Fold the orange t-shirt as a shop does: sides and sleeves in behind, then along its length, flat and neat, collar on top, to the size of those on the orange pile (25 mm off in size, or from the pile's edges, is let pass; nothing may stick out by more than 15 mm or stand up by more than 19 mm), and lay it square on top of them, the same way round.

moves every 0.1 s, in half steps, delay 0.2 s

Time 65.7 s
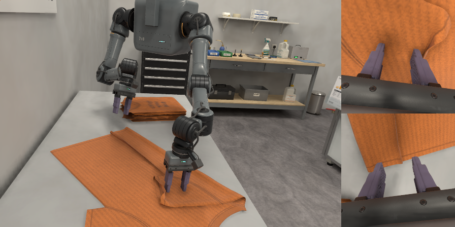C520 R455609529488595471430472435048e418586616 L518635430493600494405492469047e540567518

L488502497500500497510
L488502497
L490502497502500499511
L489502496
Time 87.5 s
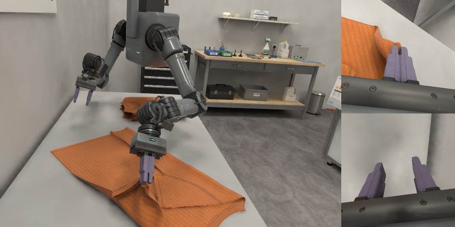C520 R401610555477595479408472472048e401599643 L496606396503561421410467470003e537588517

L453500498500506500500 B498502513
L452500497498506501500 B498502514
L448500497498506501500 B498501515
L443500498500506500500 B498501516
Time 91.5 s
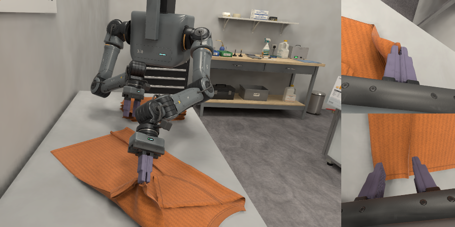C520 R468610525493595470443472423048e416599596 L495606397503561421410467471003e541571517

L459498499 B499501511
L463500498500504500500 B499501510
L466500498500504500500 B498501510
L472502499500504500500 B499501509
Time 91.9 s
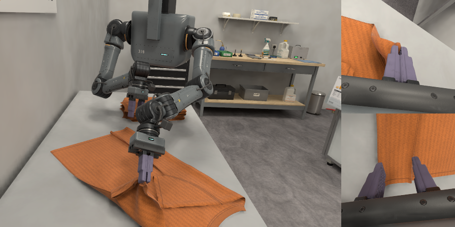C520 R473610524495595470445472421048e418599594 L494606397503561421410467471003e539568518

L477500500 B499501507
L479498499500502500500 B499501506
L482500499500502500500 B499501505
L490502500 B500500503
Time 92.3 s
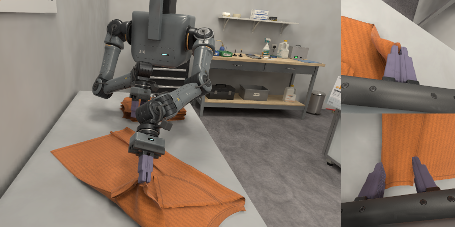C520 R476610524495595469448472420048e419599592 L495606397503561421410467471003e538566519

L494500499 B500500502
L494498499
hold
hold
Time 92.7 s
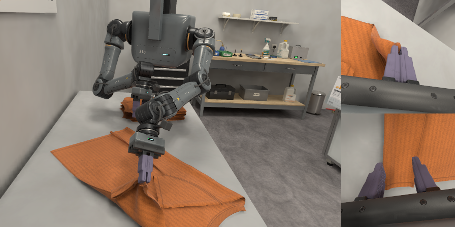C520 R477610524496595469448472419048e420599592 L495606397503561421410467471003e537565519

hold
hold
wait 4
R483502491503502500500
R462502484504504499500
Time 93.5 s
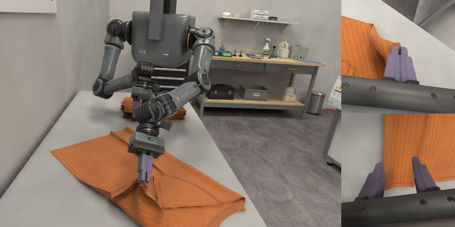C520 R477610524496595469448472419048e420599592 L495606397503561421410467471003e537565519

R442504474506508498500
R426506466509510498500
R421508463510510500500e504504505
R421508463510510500500e515506506
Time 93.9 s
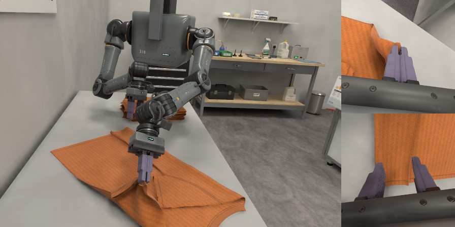C520 R467611519495596473444475421048e419600594 L495606397503561421410467471003e537565519

R421508463510512500500e522504503
R422508461510512500500e525500496
R421508460510512500500e522496486
R421510460510514500500e514490476
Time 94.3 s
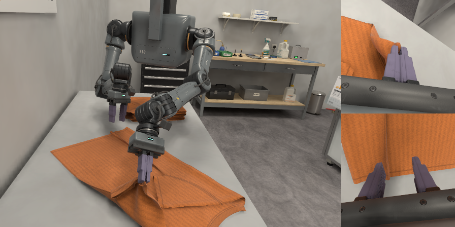C520 R449613511494598482438482424048e424601594 L495606397503561421410467471003e537565519

R424512460512514499500e506484468
R425512459512514499500e495476461
R426512456509508498500e491474462
R426514453504502499500
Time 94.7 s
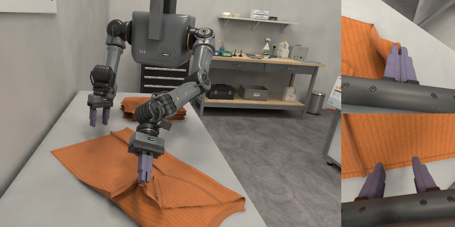C520 R432616502494600492430490429048e426597587 L495606397503561421410467471003e537565519

R427516455503500498500
R429518454502500496500
R431520453502500496500
R433526453503500498500
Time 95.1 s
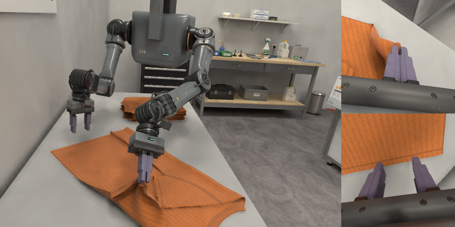C520 R416619492496600497428495431048e423591578 L495606397503561421410467471003e537565519

R444544457503500498500
R460560465502500496500
R477558480
R491544492
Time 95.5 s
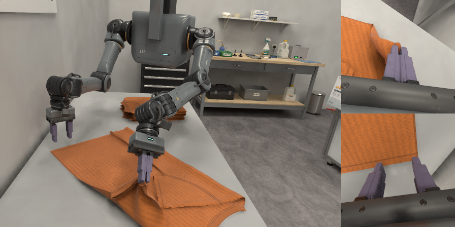C520 R402627482500600500428500431048e420582569 L494606397503561421410467471003e537565519

R498524497
R499508498
hold
hold
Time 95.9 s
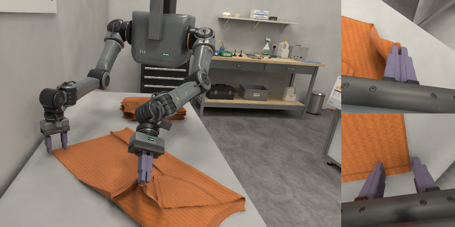C520 R401635480501600500428501431048e420581568 L495606397503561421410467471003e537565519

R500504500
R500508500
R500508500
R500506500
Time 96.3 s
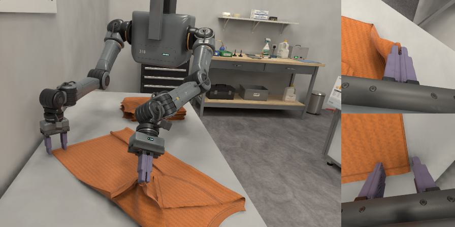C520 R400636480500600500428500431048e420581568 L495606397503561421410467471003e537565519

hold
hold
R502504503500500500497
R504504505500500500492
R504504505
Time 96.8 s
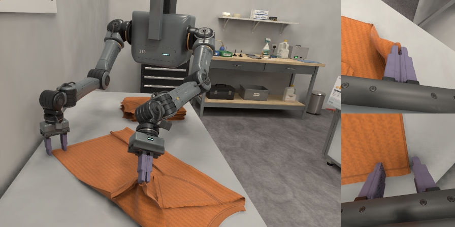C520 R400636480500600500428500431048e420581568 L495606397503561421410467471003e537565519

R504504505500500500495
R505504506
R505504506498500501494
R506504505
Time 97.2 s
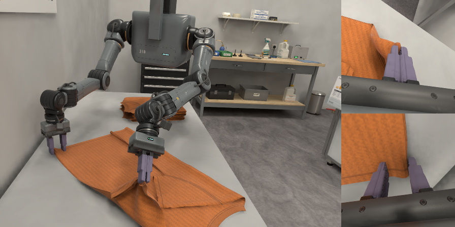C520 R401636481501600500428500431036e420582569 L495606397503561421410467471003e537565519

R504504505501500502496
R504504505
R504504505500500500496
R505504506
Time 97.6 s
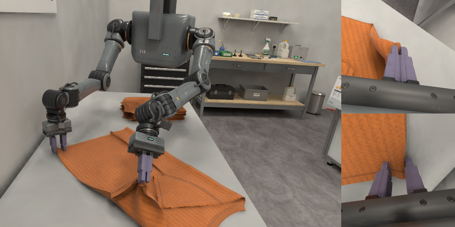C520 R402636481500600500428500431026e420583570 L495606397503561421410467471003e537565519

R505504506500500500495
R505504506
R504504505500500500496
R504504505
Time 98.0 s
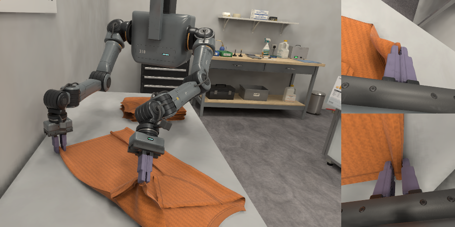C520 R403636482500600500428500431017e421584571 L495606397503561421410467471003e537565519

R505504506
hold
R502504503
hold
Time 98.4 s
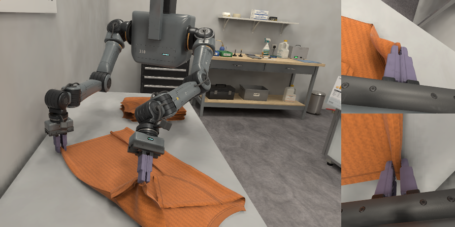C520 R403636483500600500428500431013e421585572 L495606397503561421410467471003e537565519

hold
R504504505502500499493
R506502505502500499493
R505502504500500500493
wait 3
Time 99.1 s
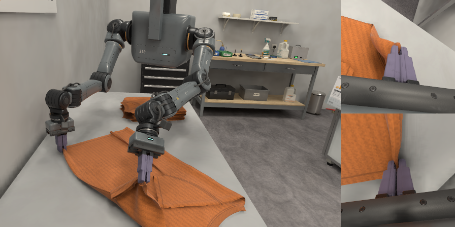C520 R404636484500600500428500431004e421585572 L495606397503561421410467471003e537565519

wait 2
R504492505498500501500 L504496502500496503500
R509480511496500505500 L508492501500492507500
R516472518493500508500 L517490502500488510500
R526466523492500509500 L521486504500484513500
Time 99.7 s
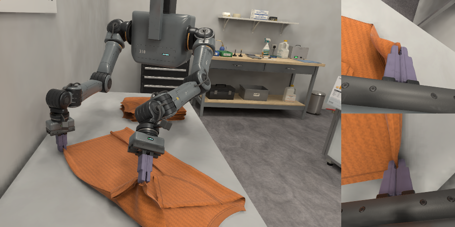C520 R405635484499600499428499431004e421587574 L495605397504561421411465469003e538565519

R529466528489500511500 L522484509501480514500
R529470528485500517500 L521482514501478517500
R530476530483500518500 L521482521502478519500
R532480531485500517500 L525488526502478519500
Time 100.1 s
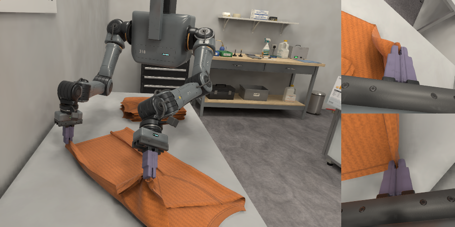C520 R410628490490599491428487431004e420594584 L499602398507562422420457458003e540568520

R529490528487500515500 L530498530500478520500
R526500523487500513500 L537510535500478520500
R520504520490500510500 L538518536501482517500
R515506516492500509500 L537522535501486514500
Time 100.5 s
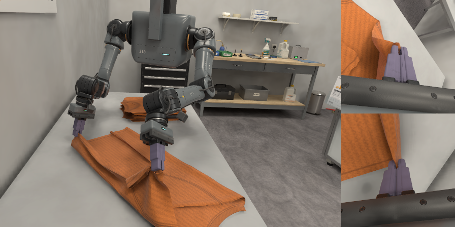C520 R417624496478595479432469434004e413598593 L506600404511564424436446446003e546575525

R511506511492500509500 L537524535500486513500
R511508511493500508500 L537524535500486513500
R511508511493500508500 L537528535501486512500
R513508510493500508500 L536530533500486513500
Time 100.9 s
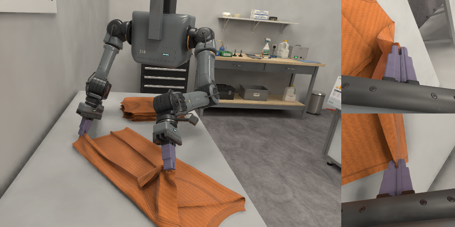C520 R420625499471592473434460436004e407598597 L514605413512566425449440439003e554583532

R513506510492500506500 L533530533500486513500e518530534
R511508511492500506500 L534532532499488511500e517530535
R509510511495500506500 L532534531497490510500
R510510510496500505500 L530536530499490508500
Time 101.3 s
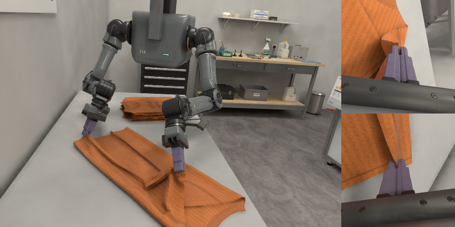C520 R423627502466588467436453439004e402597599 L522611420513567427462435434003e558590539

R510508507495500504500 L530538525500490510500
R508508507494500505500 L526540523499492511500
R502508506496500505500 L519536521498492507500
R501506504498500504500 L511528514499494506500
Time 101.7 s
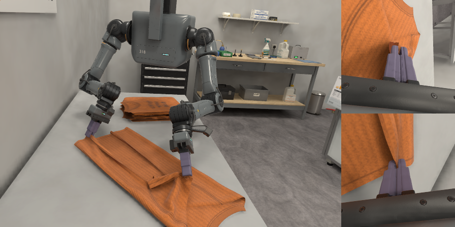C520 R425629504463585464438448441004e397595598 L529620426513567427472432432003e562595547

L506512505
R502500499
L502500499
hold
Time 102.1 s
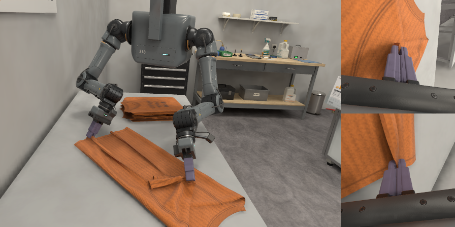C520 R426630504460584462440445442004e396594598 L531625429513567427476431432003e563597550

hold
hold
R500500500498500501500 L504504505500498500500
R501502502497500502500 L509508508500498503500
R504504505495500504500 L513514513499496506500
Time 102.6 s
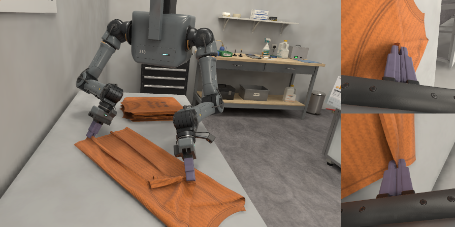C520 R426630504460584462440445442004e396594598 L531625429514567427476431432003e563597550

R506506505493498508500 L515516516499494506500
R505504504493498508500 L516518518498494504500
R504504505493500508500 L517516515498496504500
R505504506495500506500 L515514513499496506500
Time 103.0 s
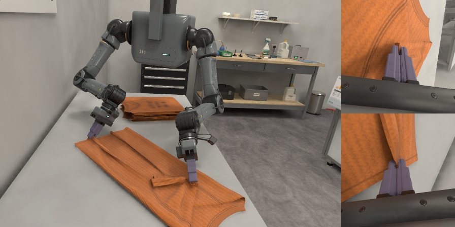C520 R427631505457580458443440444004e392591596 L534628433514567427481429432003e565599554

R504504505495500504500 L510510510
L504506505
L503502500
L502500499
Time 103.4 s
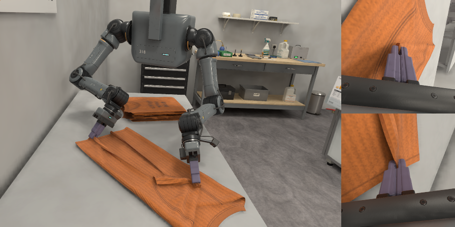C520 R428632506454577455445436447004e389588594 L537631435513567427484428432003e566600557

hold
hold
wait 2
R500498500500500500506e499492488 L500496500500500500510
R500494500500500500517e497492487 L501492502500500500519
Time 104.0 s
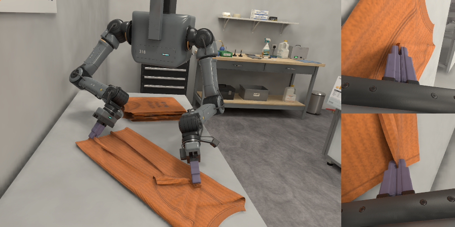C520 R428632506454577455445436447004e389588594 L537631435514567427484429432003e566600557

R500492500e497494492 L501492502
R501492502501500502528e498494494 L501492502501498502531
R501494502 L500492500
R501494502 L500492500500500500500
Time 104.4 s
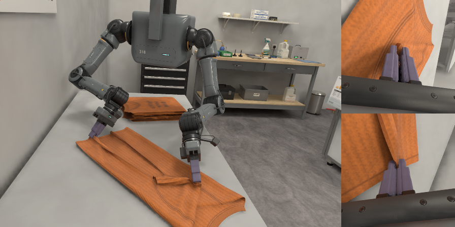C520 R428631506454577455445436447018e389586592 L537629435514567427484429432022e566600557

hold
hold
L500500500
hold
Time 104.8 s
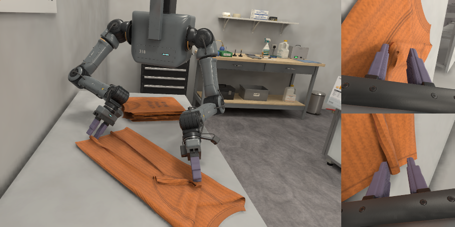C520 R428630507454577456445436446032e389586592 L537628435514567427485429432034e566600557

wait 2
R509498508502500496503 L513498510499502498503
R519492518505500494508 L524494522501504494510
R528484524511500489500 L524482532501508489500
R527478522515500483510 L516466533502514483516e536498518
R520476513517502482500 L500458526504516476500
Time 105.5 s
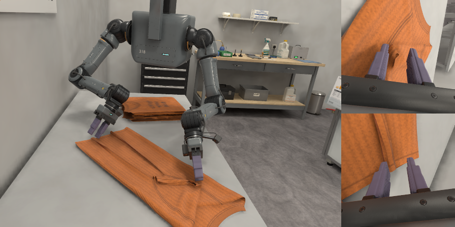C520 R431629509457580458443440444032e391588593 L540627438514567427481429432034e571600560

R511476504516500485500 L484454515504516472507
R506476498515500486500 L475446507502518470500
R506476498515500486503 L472442509505518471507
R504478499513500487500 L470450513505518471500
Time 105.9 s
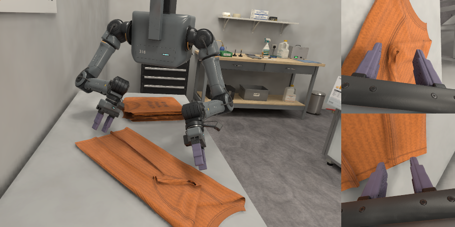C520 R434623512468589469436455438042e399594596 L539617443517565426460436434057e580594556

R504484499511500489500 L470458513505518471508
R503486498510502490500 L469464516508518471500
R502486496507502492500 L469468519508516471509
R501488494505500494500 L466472521508516471500
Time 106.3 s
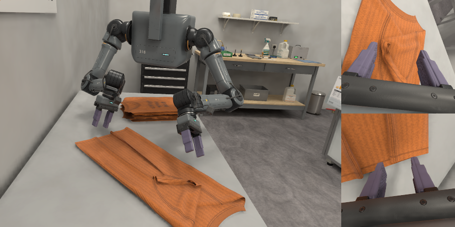C520 R436619512477595478432468434045e405596594 L533606446522564426438451439072e586585546

R502488493505500494500 L466472524508516471508
R504488492506500495500e540512499 L464472525508516471500
R502490493506500495500e561522511 L462474527509516473505
R504494495505500494500e568522513 L467480523507514477500
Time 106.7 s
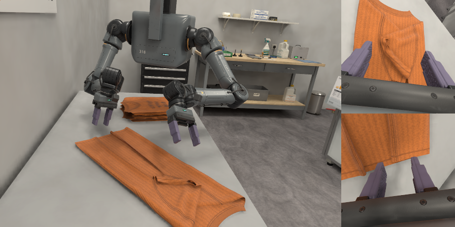C520 R436616510482597482430474433045e411598593 L525600452527563427421471446089e586578537

R499496496e561516511 L475486517505510484500
R499500498e538510506 L488492507
R500502500500500500500 L497498502
L500502500500502500500
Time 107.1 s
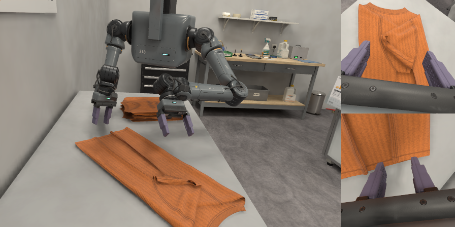C520 R436615509485598485429479432045e423601595 L519595456530561427413486452094e583576534

hold
L500500500
hold
L506500501500498500500 B500500498
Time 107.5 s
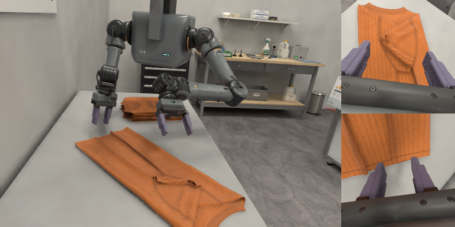C520 R436615509485598485429479432045e424602595 L519596456530561427413486453094e583576534

L511500501 B500500496
L517500502500496500500 B500500493
L524500504500496500500 B500500490
L529500505500496500500 B500500487
L532500506500494500500 B500500485
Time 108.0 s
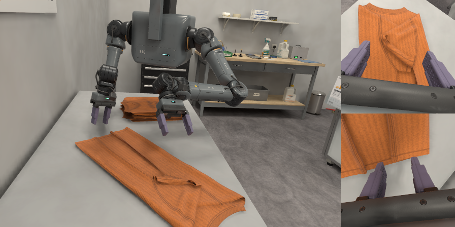C520 R435615510485598486428479433045e423601597 L519596456530561427413486452094e583576533

L539500505500492500500 B500500483
L543500507500492500500 B500500481
L546500507500492500500e530490512 B500500480
L549500508500492500500e531486511 B500500479
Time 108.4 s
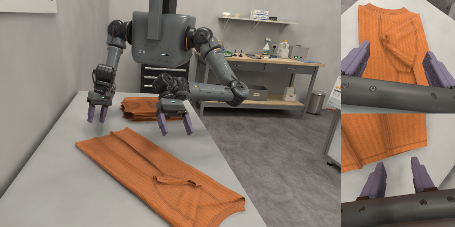C520 R429615513484598486425479437045e422602601 L519596456530561427413486452094e584575531

L550500509500492500500e532490516 B500500478
L550500509500490500500 B500500478
L549502508500490500500 B500500478
L548500506500492500500 B500500479
